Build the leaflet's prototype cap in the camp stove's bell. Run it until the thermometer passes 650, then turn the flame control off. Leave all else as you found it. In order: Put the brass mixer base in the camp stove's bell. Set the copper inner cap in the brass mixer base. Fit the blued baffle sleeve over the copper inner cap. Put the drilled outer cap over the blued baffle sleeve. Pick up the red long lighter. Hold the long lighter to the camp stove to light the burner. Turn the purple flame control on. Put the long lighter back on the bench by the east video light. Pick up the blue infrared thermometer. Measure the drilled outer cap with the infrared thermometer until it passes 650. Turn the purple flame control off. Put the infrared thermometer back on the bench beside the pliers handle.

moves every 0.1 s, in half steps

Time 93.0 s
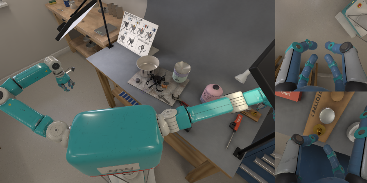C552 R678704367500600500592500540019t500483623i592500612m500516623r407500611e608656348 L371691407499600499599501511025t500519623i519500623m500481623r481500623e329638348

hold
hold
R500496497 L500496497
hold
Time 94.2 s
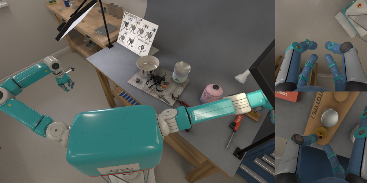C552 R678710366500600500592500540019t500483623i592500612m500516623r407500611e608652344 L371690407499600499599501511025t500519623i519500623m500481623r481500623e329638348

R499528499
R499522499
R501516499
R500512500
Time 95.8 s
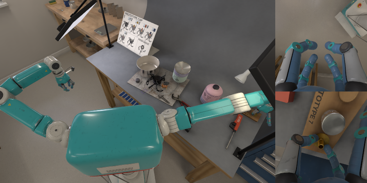C552 R678717365500600500592500539019t500484623i592500612m500516623r407500611e609654345 L371691407499600499599501511025t500519623i519500623m500481623r481500623e329638348

hold
hold
hold
hold
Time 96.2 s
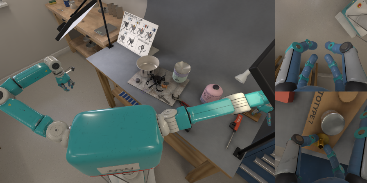C552 R678717366500600500592500540019t500484623i592500612m500516623r407500611e609654345 L371690407499600499599501511025t500519623i519500623m500481623r481500623e329638348

hold
R500494497500498500500
R499490496t500504500m500496500
R499490496m500495500
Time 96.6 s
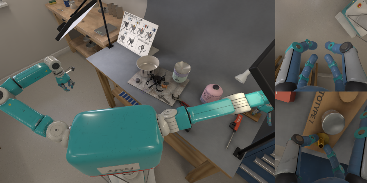C552 R678716365500600500591500540018t500484623i592500612m500516623r407500611e609654345 L371690407499600499599501511025t500519623i519500623m500481623r481500623e329638348

Rt500505500m500494500
Rt500505500m500494500
Rt500505500m500494499
R500498500t500501500m500498499
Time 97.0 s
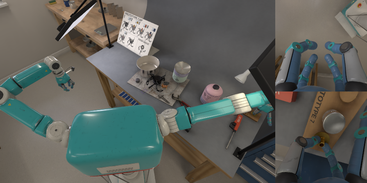C552 R677716365500600500591500540008t500489624i592500612m500511624r407500611e608653344 L371690407499600499599501511025t500519623i519500623m500481623r481500623e329638348

Rt500504497i503500497m500492495r498500498
Rt500508494i501500499m500486491r501500500
Rt500511493i498500502m500483489r503500502
Ri496500503m500484491r504500503
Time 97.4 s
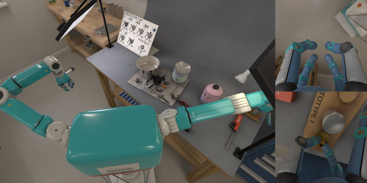C552 R677716365500600500591500540006t500490622i591500613m500509622r410500614e608653344 L371690407499600499599501511025t500519623i519500623m500481623r481500623e329638348

Ri496500503r503500502
Rt500507497i496500503m500490495r502500501
Rt500504498i497500502m500494497
R499492499i499500501r498500498
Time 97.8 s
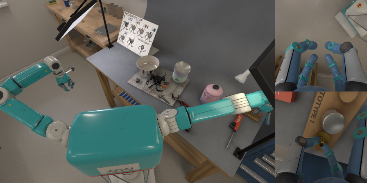C552 R677716365500600500591500540006t500489623i586500617m500509623r417500619e608653344 L371690407499600499599501511025t500519623i519500623m500481623r481500623e329638348

R493464501500498500500i501500500r496500497
R483438506500496503500i501500499
R459428513500490503500
R436428524500484500500
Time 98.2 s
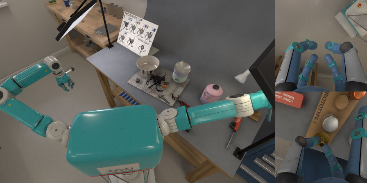C552 R673706367499600500590501544006t500489623i584500618m500509623r418500619e607647338 L371690407499600499599501511025t500519623i519500623m500481623r481500623e329638348

R425424530501482499500
R418426531500480500500t500506497i504500497r495500496
R414432535499478501500t500507496i504500497m500491495r495500497
R411436536499476501500t500508496i503500498m500490495r496500498
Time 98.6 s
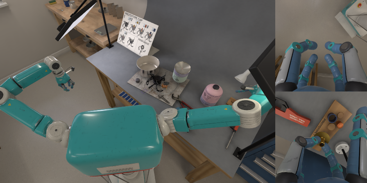C552 R655690375500600500582500557006t500490623i583500619m500509623r417500619e604639324 L371690407499600499599501511025t500519623i519500623m500481623r481500623e329638348

R408440535501472501500t500509495m500488493
R407444537501470501500t500510495i502500499m500486492
R404452540499466501500t500510494m500485491r501500500
R401458543499462501500r502500501
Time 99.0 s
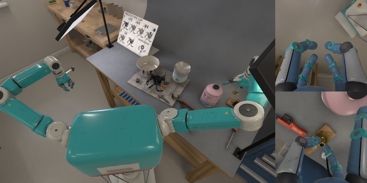C552 R635678383501600500567500574005t500490622i584500618m500509623r415500617e601636320 L371690407499600499599501511025t500519623i519500623m500481623r481500623e329638348

R400466544501458501500r503500502
R400472544501452501500t500508495m500487492r505500503
R398476545499448501500t500505498m500491496r504500502
R397482547499446501500t500504498m500493497r502500501
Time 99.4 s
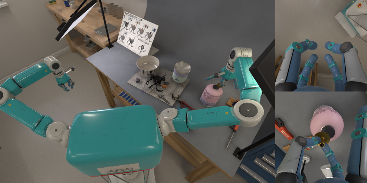C552 R613672393501600500537500593005t500490622i585500618m500509623r419500620e602636324 L371690407499600499599501511025t500519623i519500623m500481623r481500623e329638348

R395486548501440501500i501500499m500494497
R397488547501438501500i502500499
R398490548500438500500
R398492551499438501500
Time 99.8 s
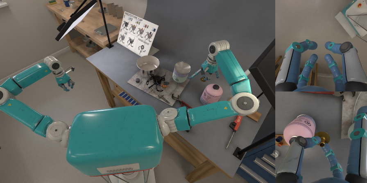C552 R590670404501600500491500600006t500490623i584500618m500510623r419500620e605640338 L371690407499600499599501511025t500519623i519500623m500481623r481500623e329638348

R398496551499436501500
R400498550500436500500i503500498r499500499
R400500550501438501500
R398504551501442501500e468516598
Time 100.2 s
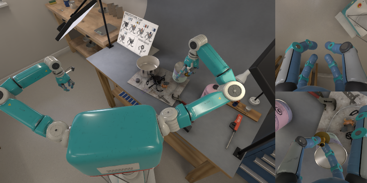C552 R568670416500600499446501584006t500490623i586500617m500510623r419500619e602647361 L371690407499600499599501511025t500519623i519500623m500481623r481500623e329638348

R398512551501442501500e459498586
R400516550500444500500e453490578
R404526548500450500500e449492574
R408538550501456501500e449496565
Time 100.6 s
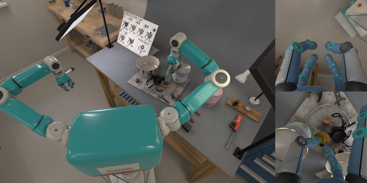C552 R545674427501600499416501554006t500490623i587500616m500510623r418500619e592646379 L371690407499600499599501511025t500519623i519500623m500481623r481500623e329638348

R415554545501466501500r501500501
R424566540501476501500t500506497m500492496
R439566533500484500500t500505497i499500501m500493496r503500502
R456556524500490500500m500492496r501500500
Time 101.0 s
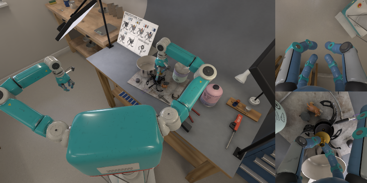C552 R529688437501600499407501536006t500490622i587500616m500510623r419500620e582651392 L371691408499600499599501511025t500519623i519500623m500481623r481500623e329638348

R476534513t500504498m500493497
hold
R500498497503500500500i501500499
hold
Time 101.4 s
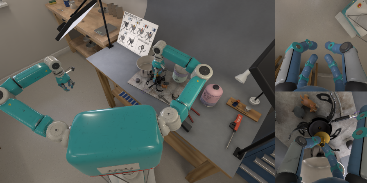C552 R525693438501600500406501534006t500490623i586500617m500510623r420500619e580653394 L371690407499600499599501511025t500519623i519500623m500481623r481500623e329638348

hold
R504510499i498500501
R507522499
R507530499
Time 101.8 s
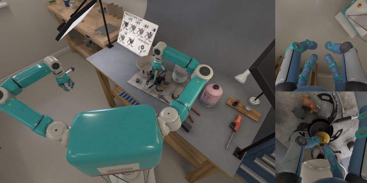C552 R526695438501600500406501534006t500490623i586500617m500509623r420500619e581654393 L371690407499600499599501511025t500519623i519500623m500481623r481500623e329638348

R506534497i497500502
R503534497
R501532499
R500522497
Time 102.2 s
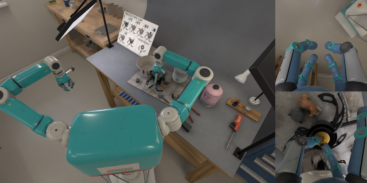C552 R527703438501600500406501534006t500490623i583500618m500509623r420500619e583657393 L371690407499600499599501511025t500519623i519500623m500481623r481500623e329638348

R500510497
R500502500
hold
hold
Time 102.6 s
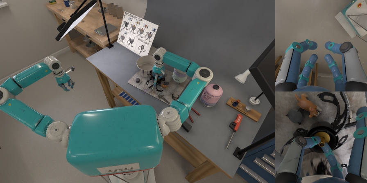C552 R527705438501600500406501534006t500489623i583500619m500509623r420500619e583658393 L371690407499600499599501511025t500519623i519500623m500481623r481500623e329638348

hold
R500498497
hold
R500500497
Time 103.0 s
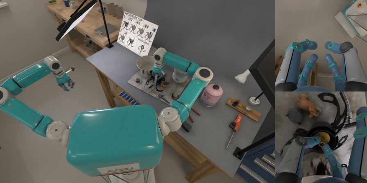C552 R527705438500600500406500534006t500489623i583500619m500509623r420500619e583658393 L371690407499600499599501511025t500519623i519500623m500481623r481500623e329638348

R501502499
R500502500
R499496499t500507497i499500500m500493496
Rt500507496i498500501m500492496r502500501
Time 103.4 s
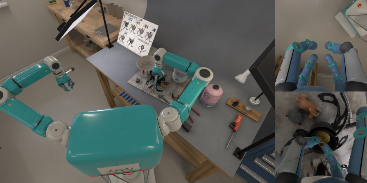C552 R527705438500600500406500534006t500489623i582500619m500509623r420500619e583658393 L371690407499600499599501511025t500519623i519500623m500481623r481500623e329638348

Ri497500501r503500502
Ri496500502r504500502
Ri496500502
Ri496500502m500492495
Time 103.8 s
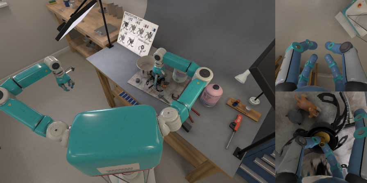C552 R527705438500600500406501534006t500490622i578500621m500509623r423500621e583658393 L371690407499600499599501511025t500519623i519500623m500481623r481500623e329638348

Rt500505498i498500501m500494497
R500498500t500501499i501500500m500498499r499500500
Rt500499500i502500499m500501500
Rt500498500i502500499m500503500
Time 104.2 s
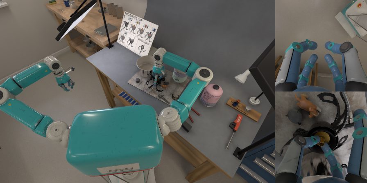C552 R527705438500600500406500534008t500488623i578500621m500509623r422500621e583658393 L371690407499600499599501511025t500519623i519500623m500481623r481500623e329638348

Rt500498499m500504500
hold
hold
Rm500505502
R500492497t500501500
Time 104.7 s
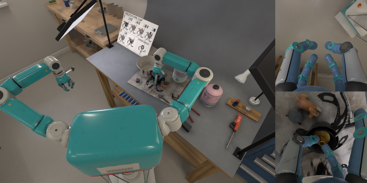C552 R527705438500600500406500534010t500486622i579500620m500509622r422500621e583658393 L371690407499600499599501511025t500519623i519500623m500481623r481500623e329638348

R500470497m500506502
R501444499500502500500t500495501i504500498m500512502r496500497
R511420497500512500500t500492501i510500494m500510500r490500494
R524406493500524500500t500492501i511500493r489500493
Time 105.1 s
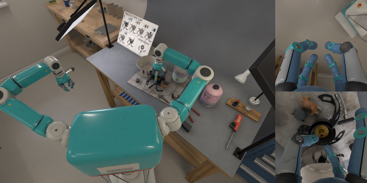C552 R528695438500600500407501538023t500483623i582500619m500519624r419500619e582654393 L371691408499600499599501511025t500519623i519500623m500481623r481500623e329638348

R542404489500538500500i511500493m500503499r489500493
R561410484500552500500i509500493m500501500r491500493
R578422481500560500500r493500494e532464453
R590438477500562500500i504500496r494500496e537458441
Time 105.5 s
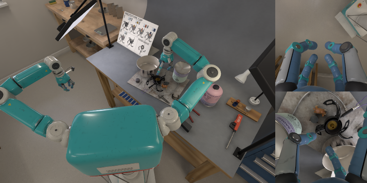C552 R538677436500600500423500564030t500478623i593500611m500522623r409500612e587646385 L371690408499600499599501511025t500519623i519500623m500481623r481500623e329638348

R599454474500564500500r497500498e539472438
R605464474500564500500e539488438
R609476473499562501500r499500500e538496439
R610484472500562500500e535500439
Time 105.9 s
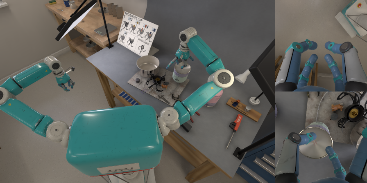C552 R563668430500600500468500595031t500478623i596500608m500522623r404500609e596642371 L371690408499600499599501511025t500519623i519500623m500481623r481500623e329638348

R610492469500562500500e532502436
R610498466500560500500
R609502464499560499500
R609506464499560499500r498500498
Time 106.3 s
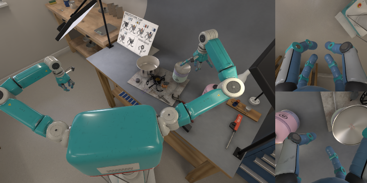C552 R588668423500600500514500599031t500478623i596500608m500522623r405500610e602643358 L371690407499600499599501511025t500519623i519500623m500481623r481500623e329638348

R607510463500560500500
R606516462500562500500
R605522460500562500500
R603526459500562500500
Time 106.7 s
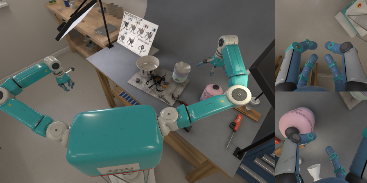C552 R611672415500600500558500582031t500478623i596500608m500522623r405500610e605644347 L371690407499600499599501511025t500519623i519500623m500481623r481500623e329638348

R599530457500564500500
R598536456500564500500
R593542455500564500500
R589550456499562499500
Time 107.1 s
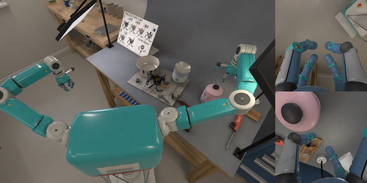C552 R632680405499600500589501545031t500478623i596500608m500522623r405500610e606644340 L371690407499600499599501511025t500519623i519500623m500481623r481500623e329638348

R586558456499562499500
R583562456501562499500
R579568457501562499500
R572568459500558500500
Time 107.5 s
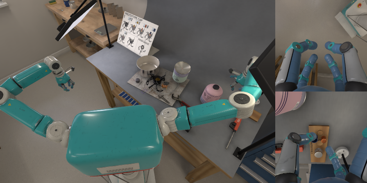C552 R651694395500600500600500498031t500478623i596500608m500522623r405500610e607645338 L371690407499600499599501511025t500519623i519500623m500481623r481500623e329638348

R561560467500548500500
R544544476501534499500
R523520486501518499500
R507504496
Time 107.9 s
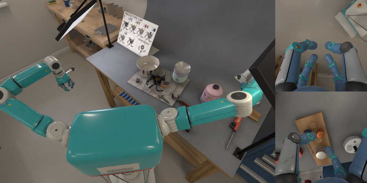C552 R661704390500600500596500472031t500478623i596500608m500522623r405500610e607647341 L371690407499600499599501511025t500519623i519500623m500481623r481500623e329638348

hold
hold
R499516496499500501500
R499532493
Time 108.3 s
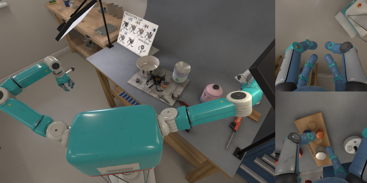C552 R661706390500600500596500471031t500478623i596500608m500522623r405500610e607647341 L371690407499600499599501511025t500519623i519500623m500481623r481500623e329638348

R501534496
R501528496
R499524499
R499522499
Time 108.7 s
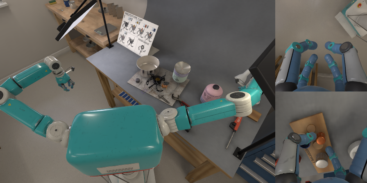C552 R661713389500600500596500471031t500478623i596500608m500522623r405500610e607648342 L371690407499600499599501511025t500519623i519500623m500481623r481500623e329638348

R500512500
R501502499
hold
Rt500504500m500495500
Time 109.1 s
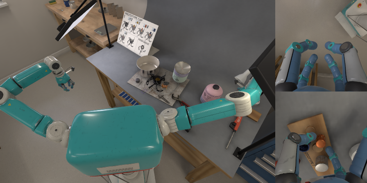C552 R661715389500600500596500471030t500478623i596500608m500522623r405500610e607648342 L371690407499600499599501511025t500519623i519500623m500481623r481500623e329638348

Rt500505500
Rt500505500m500495500
Rt500505500m500494500
Rt500505500m500494500
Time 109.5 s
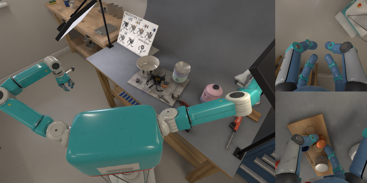C552 R661715389500600500596500471019t500484623i596500608m500516624r405500610e607648342 L371690407499600499599501511025t500519623i519500623m500481623r481500623e329638348

Rt500505500m500494500
Rt500502499m500496498r499500499
Rt500506496i499500501m500490494r500500499
Rt500511493i497500503m500484490r503500502
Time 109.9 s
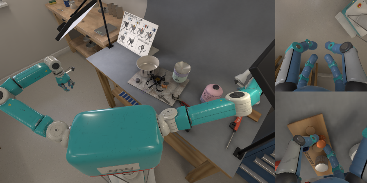C552 R661715389500600500596500471016t500485623i596500609m500514623r407500611e607648342 L371690407499600499599501511025t500519623i519500623m500481623r481500623e329638348

Rt500512493i495500504m500483490r505500504
Ri495500504r505500504
Ri495500504r504500503
Ri495500504
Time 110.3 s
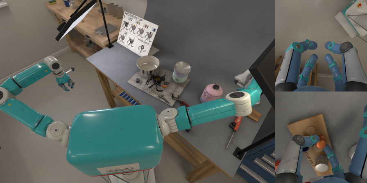C552 R661715389500600500596500471015t500486623i590500613m500514623r413500616e607648342 L371690407499600499599501511025t500519623i519500623m500481623r481500623e329638348

Ri494500504r502500501
hold
R499492499i494500504
R493464501499494499500i494500503r503500502
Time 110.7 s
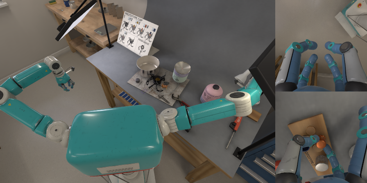C552 R660714389500600500596500472015t500486623i584500617m500514623r415500617e607648342 L371690407499600499599501511025t500519623i519500623m500481623r481500623e329638348

R483432503500486500500i494500503r504500503
R458414506500466500500i494500503
R434410510500446500500r501500500
R422410513500436500500i497500502m500484492r498500498e496486459
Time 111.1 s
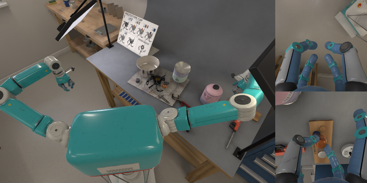C552 R650696391500600500600500502015t500486623i578500620m500514623r419500620e606644335 L371690407499600499599501511025t500519623i519500623m500481623r481500623e329638348

R418414514500434500500i497500502e499496467
R415420517500432500500
R412426517500434500500
R407434517501434501500
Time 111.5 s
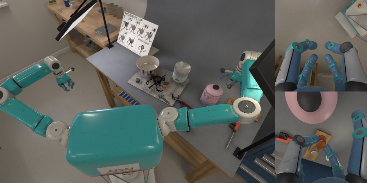C552 R631679395501600500586499551015t500486623i575500622m500514623r420500620e606643329 L371690407499600499599501511025t500519623i519500623m500481623r481500623e329638348

R401442520501434501500
R397452524500434500500
R393462528499434501500
R391472533499436501500
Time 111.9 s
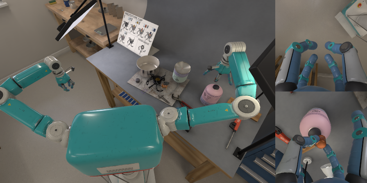C552 R608669401500600500550500586015t500486623i575500622m500514623r420500620e606642333 L371690407499600499599501511025t500519623i519500623m500481623r481500623e329638348

R390478537501436501500
R390484540501436501500
R390490543500436500500
R393494545500436500500
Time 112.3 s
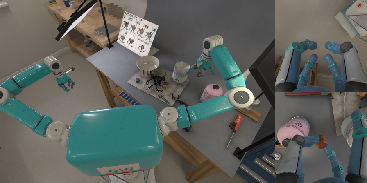C552 R586667409501600500509500600015t500486623i575500622m500514623r420500620e605642346 L371690407499600499599501511025t500519623i519500623m500481623r481500623e329638348

R393498548500436500500
R393502548501436501500
R394506550501436501500e468502586
R395514551500434500500e459500586
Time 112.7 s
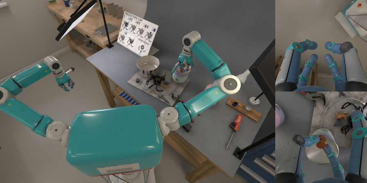C552 R560668422500600500455500589015t500486623i575500622m500514623r420500620e600643365 L371691407499600499599501511025t500519623i519500623m500481623r481500623e329638348

R397520550500434500500
R398532548501436501500
R405544547501438501500
R414562541500444500500
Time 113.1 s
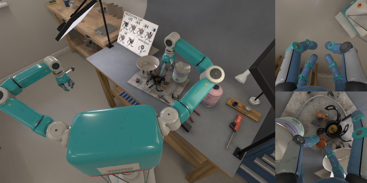C552 R540675432500600500422500562015t500486623i575500622m500514623r420500620e589646383 L371690407499600499599501511025t500519623i519500623m500481623r481500623e329638348

R427574534500450500500
R445572524501462501500
R463558514503476500500
R482532504503488500500
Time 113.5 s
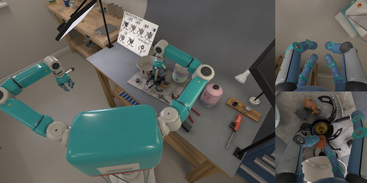C552 R527692438500600500406500535015t500486623i575500622m500514623r420500620e582653393 L371690407499600499599501511025t500519623i519500623m500481623r481500623e329638348

R494508500
hold
R501496499500500500500
hold
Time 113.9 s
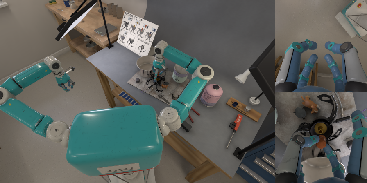C552 R527692438500600500406500534015t500486623i575500622m500514623r420500620e582653393 L371690407499600499599501511025t500519623i519500623m500481623r481500623e329638348

R501498499
R503506497
R506518494
R504524496
